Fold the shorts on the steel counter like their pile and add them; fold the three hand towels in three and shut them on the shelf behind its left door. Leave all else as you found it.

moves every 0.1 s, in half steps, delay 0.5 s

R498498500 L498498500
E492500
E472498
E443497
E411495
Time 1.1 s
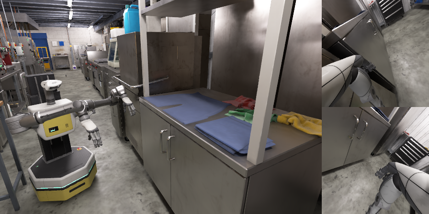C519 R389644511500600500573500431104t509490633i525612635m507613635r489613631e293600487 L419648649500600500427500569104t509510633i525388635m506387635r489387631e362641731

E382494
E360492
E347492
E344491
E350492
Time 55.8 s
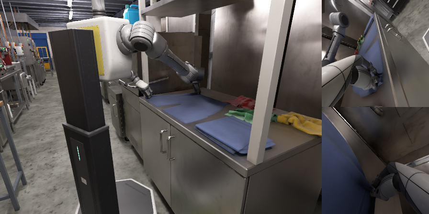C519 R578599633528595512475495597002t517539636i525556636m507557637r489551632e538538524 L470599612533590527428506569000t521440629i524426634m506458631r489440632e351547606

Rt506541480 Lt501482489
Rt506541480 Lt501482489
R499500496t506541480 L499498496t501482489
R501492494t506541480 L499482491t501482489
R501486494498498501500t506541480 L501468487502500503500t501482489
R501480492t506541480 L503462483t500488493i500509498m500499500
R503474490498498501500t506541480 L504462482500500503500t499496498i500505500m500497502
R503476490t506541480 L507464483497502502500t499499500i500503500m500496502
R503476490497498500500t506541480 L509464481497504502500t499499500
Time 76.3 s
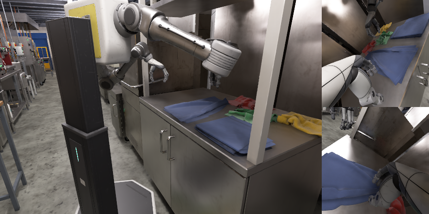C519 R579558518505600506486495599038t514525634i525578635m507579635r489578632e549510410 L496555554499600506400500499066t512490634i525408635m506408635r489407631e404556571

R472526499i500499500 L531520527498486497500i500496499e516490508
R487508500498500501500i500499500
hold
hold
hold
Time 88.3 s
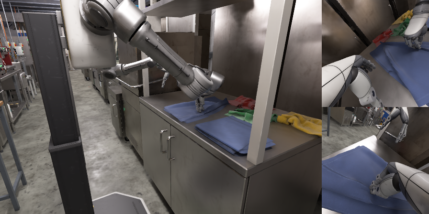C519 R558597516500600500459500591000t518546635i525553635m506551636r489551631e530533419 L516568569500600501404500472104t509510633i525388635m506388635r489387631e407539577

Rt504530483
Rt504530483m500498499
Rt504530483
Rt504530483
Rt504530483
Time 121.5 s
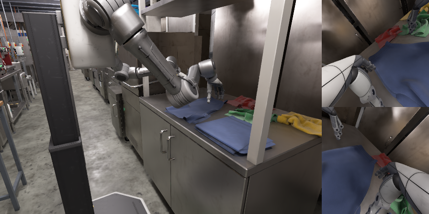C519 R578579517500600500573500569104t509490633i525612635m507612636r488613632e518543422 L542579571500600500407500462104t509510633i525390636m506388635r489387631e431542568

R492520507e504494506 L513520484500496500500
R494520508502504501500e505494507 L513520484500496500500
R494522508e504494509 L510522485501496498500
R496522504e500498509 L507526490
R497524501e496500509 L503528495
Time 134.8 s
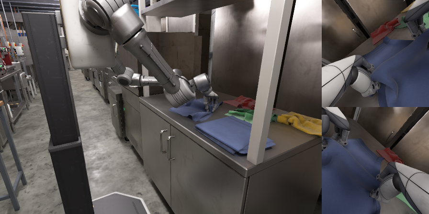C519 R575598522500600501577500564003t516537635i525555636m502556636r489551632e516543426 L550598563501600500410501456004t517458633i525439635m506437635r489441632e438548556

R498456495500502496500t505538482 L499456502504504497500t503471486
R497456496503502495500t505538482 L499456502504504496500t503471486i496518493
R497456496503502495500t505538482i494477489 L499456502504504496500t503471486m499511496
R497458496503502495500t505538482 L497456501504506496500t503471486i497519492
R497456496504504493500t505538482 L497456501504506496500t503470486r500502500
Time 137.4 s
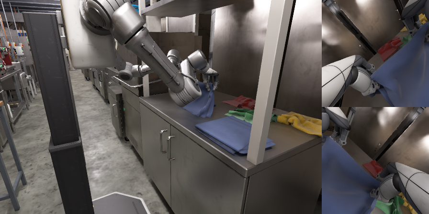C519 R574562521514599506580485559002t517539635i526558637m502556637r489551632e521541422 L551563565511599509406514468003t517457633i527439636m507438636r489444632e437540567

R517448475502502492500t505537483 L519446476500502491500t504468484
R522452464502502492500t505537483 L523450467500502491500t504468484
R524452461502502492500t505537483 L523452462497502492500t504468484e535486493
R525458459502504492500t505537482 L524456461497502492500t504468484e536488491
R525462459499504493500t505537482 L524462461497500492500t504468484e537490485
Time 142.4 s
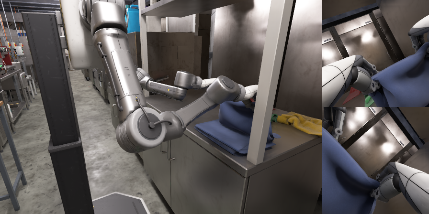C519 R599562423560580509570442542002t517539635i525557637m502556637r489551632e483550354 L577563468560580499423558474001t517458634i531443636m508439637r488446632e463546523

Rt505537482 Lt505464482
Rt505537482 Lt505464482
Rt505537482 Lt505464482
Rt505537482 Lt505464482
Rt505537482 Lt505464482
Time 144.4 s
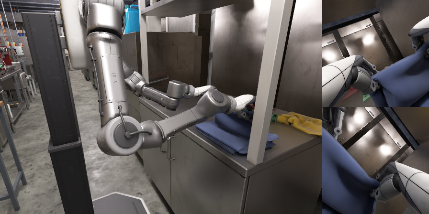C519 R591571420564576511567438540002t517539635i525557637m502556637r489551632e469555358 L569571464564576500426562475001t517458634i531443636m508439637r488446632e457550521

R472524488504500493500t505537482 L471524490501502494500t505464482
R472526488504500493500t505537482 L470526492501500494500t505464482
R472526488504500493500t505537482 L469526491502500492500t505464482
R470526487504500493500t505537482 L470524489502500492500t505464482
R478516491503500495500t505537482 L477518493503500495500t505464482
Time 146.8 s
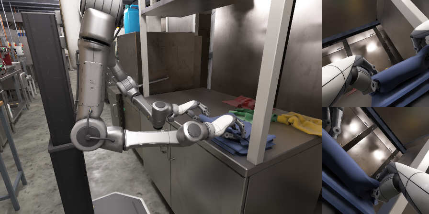C519 R574585414575564518557425533002t517539635i525557637m502557637r489551632e439563382 L552585458577564504438575479001t517458634i531443636m508439637r488446632e446557519

Rt504534484i495479490m503487493r500502500 Lt504468485i490516493m498513494r500501499
Rt501516493i498494497m504500497r500512501 Lt501486494i493504497m498501497r500492500
Rt498491499i500513499m503516499r500520501 Lt498511500i497488500m499488499r500480500
Rt497481500i500519500m502518499r500525500 Lt497521500i499481499m500482499r500477501
Rt497479500i499519499m501515498r500516499 Lt496523500i499480499m500484499r500486499
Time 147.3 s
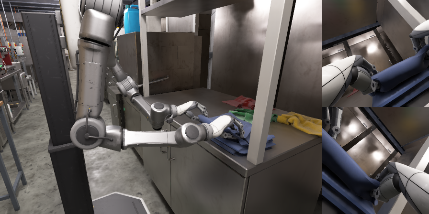C519 R574585414576563518556423532002t517539635i525557637m502557637r489551632e438563385 L551585458577563504439576480001t517458634i531443636m508439637r488446632e445557519

Rt498488500i499513499m501511499r500510499 Lt497516499i499488499r500492499
Rt500497500i500505499m501506500 Lt499504500i500497500m500497500r500496499
Ri500501500m500502501 Lt500499500
hold
Rt500501500 Lt500499500i500501500
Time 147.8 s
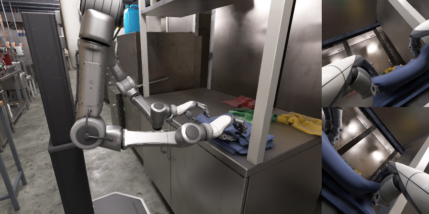C519 R574585414576563518555423532030t515527634i525573636m506573636r489575632e438563385 L551585458577563504439576480031t515472634i525426636m507425635r488425633e445557520

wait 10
R498496504 L498498504
Le506496505
hold
R496498503
hold
L495496502
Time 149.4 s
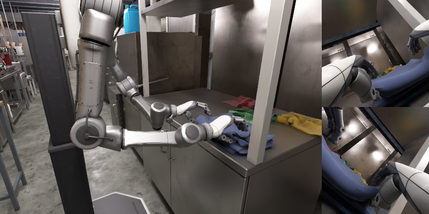C519 R574585414576563518555423532043t514521634i525580636m506580636r489581631e438563385 L551585458577563504438576480044t514479634i525420635m507419635r488419631e445557520

R486488497 L486488502
R474478494 L475480501
R468474493 L467474499
R467474495 L465472498
R470474494 L469472500
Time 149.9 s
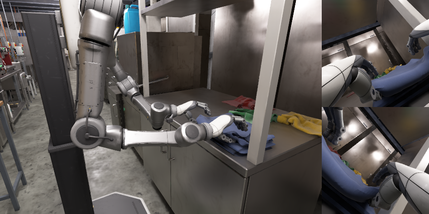C519 R574585414576562518555423532043t514521634i525580636m506580636r489581631e438563385 L551585458577563504438576480044t514479634i525420635m507419635r488419631e446556521

R471472495 L471472499
R473470495 L473472500
R472468497 L473472500
R473470495 L472470502e490502511
R471470495 L470468501e491502509
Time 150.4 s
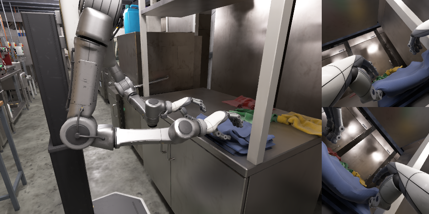C519 R567580413576563518556423532043t514521634i525580636m506580636r489581631e432562382 L544580458577563504438576480044t514479634i525420635m507419635r488419631e442558523

R472470497 L473470500e488504505
R472470497 L473472500e487504504
R483480498 L482480500
R492492498
hold
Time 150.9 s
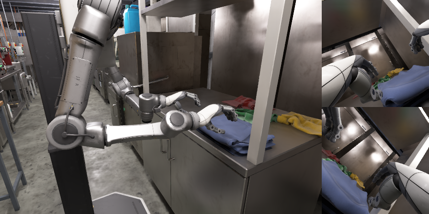C519 R560572411576563518556423532043t514521634i525580636m506580636r489581631e425558377 L537572458577563504438576480044t514479634i525420635m507419635r488419631e437559526

hold
hold
B494499504
B482496513
B469492522
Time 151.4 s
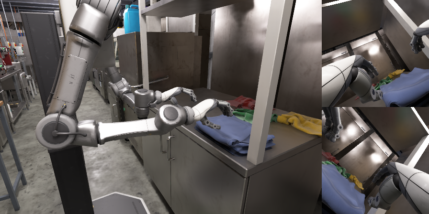C519 R556568410576563518556423532043t514521634i525580636m506580636r489581631e421556373 L533568458577563504438576480044t514479634i525420635m507419635r488419631e435560527

B457488530
B448486536
B443485540
B441484541
B443484540
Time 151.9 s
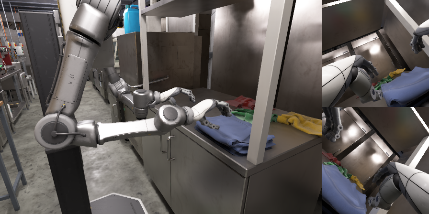C519 R554568412575563520555424534043t514521634i525580636m506580636r489581631e419556371 L530568459577564506439576478044t514479634i525420635m507419635r488419631e431560525

B448486537
B455488531
B466491524
B480495515
L502502507
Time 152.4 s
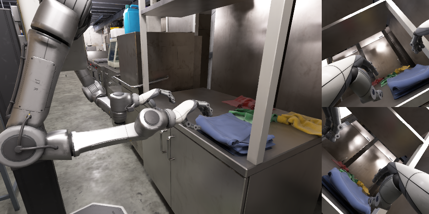C519 R535567409572562530549423541043t514521634i525580636m506580636r489581631e409556353 L504567453576563517443576470044t514479634i525420635m507419635r488419631e400560506

hold
hold
hold
hold
hold
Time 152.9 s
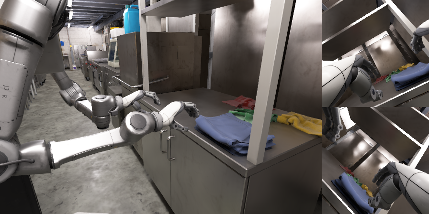C519 R523567407569562537545423545043t514521634i525580636m506580636r489581631e403556338 L489567447574563524446577465044t514479634i525420635m507419635r488419631e378560490

hold
hold
hold
hold
R496498499 L496498499
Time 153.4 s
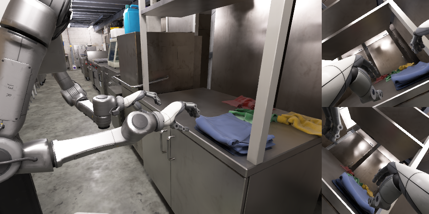C519 R524568408569562537545423545043t514521634i525580636m506580636r489581631e403556338 L490568448574563523446576465044t514479634i525420635m507419635r488419631e377560490

R496504499e500506500 L496504499e500506500
R497514500e500516500 L497514500e500516500
R499524502e503528500 L499524502e500526500
R499530502e503536500 L499532502e500536500
R497540500e500542500 L497540500e500540500
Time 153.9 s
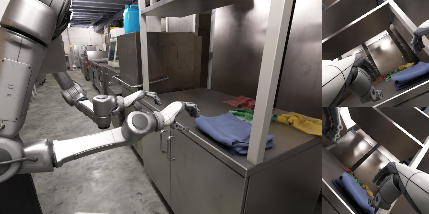C519 R524568408569563537546423545043t514521634i525580636m506580636r489581631e403556338 L490568449574563523446576465044t514479634i525420635m507419635r488419631e377560490

R496548499e498544506 L496548499e500542500
R496550499e496544507 L497550500e500542500
R497546500e499544504 L497548500e498542499
R499540502e503542500 L497542500e500542500
R497540500e501542498 L497538500e500542500
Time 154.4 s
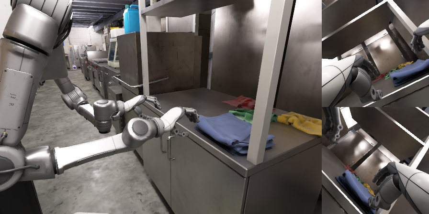C519 R524574408569563537546423545043t514521634i525580636m506580636r489581631e403561338 L490574449574563523446576465044t514479634i525420635m507419635r488419631e377565490

R497540500e501542498 L497540500e500542500
R497538500e501542498 L497538500e500542500
R497538500e501542498 L497538500e500542500
R497540500e500542500 L497542500e500542500
R497540500e501542498 L497540500e500542500
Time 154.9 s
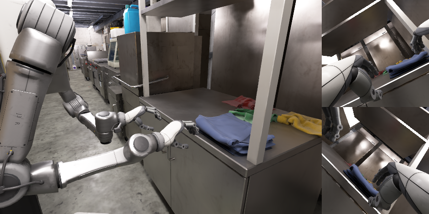C519 R524587408569562537545423545043t514521634i525580636m506580636r489581631e402573340 L490587448574563523446576465044t514479634i525420635m507419635r488419631e377577490

R497540500e500542500 L497540500e500542500
R497536500e501542498 L498538499e502540501
R497538500e503542500 L498540499e502542501
R498540499e503542500 L497540500e500542500
R498540499e502542501 L497538500e500542500
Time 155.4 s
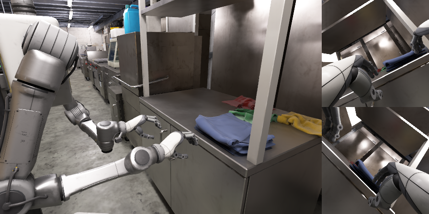C519 R524599408569562537546423545043t514521634i525580636m506580636r489581631e402584339 L490599448574563523446576465044t514479634i525420635m507419635r488419631e377588490

R497540500e502542501 L497540500e500542500
R499538502e501542498 L497540500e500542500
R499540502e500542500 L499540502e500542500
R497540500e500542500 L499540502e500542500
R497540500e500542500 L497540500e500542500
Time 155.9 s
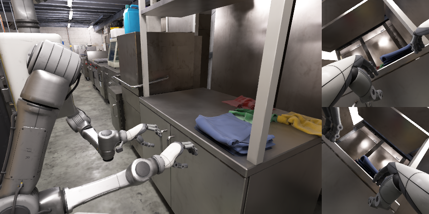C519 R524610408569563537546423545043t514521634i525580636m506580636r489581631e402596339 L490610448574563523446576465044t514479634i525420635m507419635r488419631e377600490

R497536500e501542498 L497536500e500542500
R497530500e504540493 L498530499e502540501
R498522499e505534491 L498522499e502534501
R498512499e504520495 L497512500e502520501
hold
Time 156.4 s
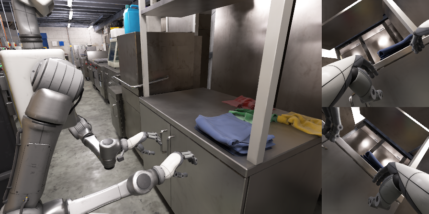C519 R524621408569562537545423545043t514521634i525580636m506580636r489581631e402607339 L490621449574563523446576465044t514479634i525420635m507419635r488419631e377611490

hold
hold
hold
L497498521490490499500t500501500i500499500r500499500
L496498541480480496500
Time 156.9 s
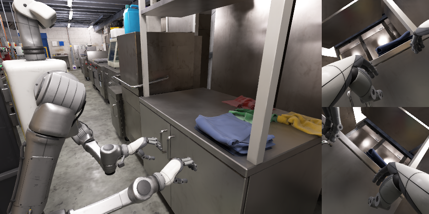C519 R524628408569563537546423545043t514521634i525580636m506580636r489581631e403616338 L490628448574563523445576465044t514479634i525420635m507419635r488419631e377620490

L495498549477476496500
L493498547476476497500
L493498547476476497500
L495498549477476496500
L495498549477476496500e496504486
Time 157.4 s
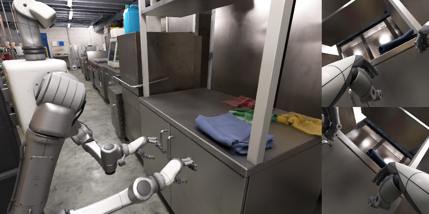C519 R524628408569563537546423545043t514521634i525580636m506580636r489581631e403616338 L490628452573564524448575459044t514480634i525419635m507419635r488419631e377620489

L495498549477476496500e498502487
L495496549477476496500
L496496547477476496500
R497498500 L495498549477476496500
L495498549477476496500
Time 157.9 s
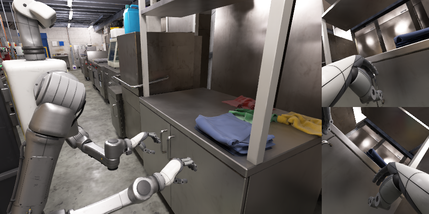C519 R524628408569562537545423545043t514521634i525580636m506580636r489581631e403616338 L489628465570567524462563433045t514480634i525419635m507419635r488418631e373623485

L493498547476476497500
L493498547476476497500e510500482
L495496549477476496500e513500485
L495496549479476497500e515498483
L495498549479476497500e516498482
